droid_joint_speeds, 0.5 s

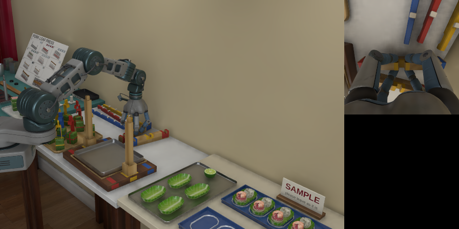R joints 27 -61 56 66 0 58 41, 621 203 33, 0 0 -100, 99 -12 0, 30, tips 0 -25 157, 25 0 157, 0 25 157, -25 0 157. Torso joints 586. Base. Camera 267 -1558 879, 26 88 -39, 96 -27 3

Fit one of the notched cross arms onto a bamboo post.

[0.09, -0.07, -0.25, 0.04, 0.00, 0.21, -0.02, 0.90, 0.000, 0.000, 0.000, 0.000, 0.000, 0.000, 0.000, 0.000, 0.000, 0.000, 0.000, 0.000, 0.000, 0.000, 0.000, 0.000]
